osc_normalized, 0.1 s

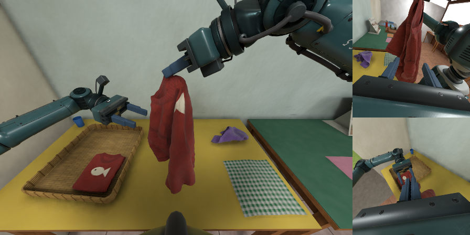R 412 16 537, 43 74 -52, 87 -50 1, 3. L 433 123 389, -29 -94 -18, -96 29 1, 60. Base. Head 0 35. Camera 117 0 611, 82 0 -57, 0 -100 0

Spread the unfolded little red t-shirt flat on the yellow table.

[0.000, 0.000, 0.000, 0.000, 0.000, 0.000, 1.00, 0.000, 0.000, 0.000, 0.000, 0.000, 0.000, -0.10, 0.000, 0.000, 0.000, 0.000, 0.000]
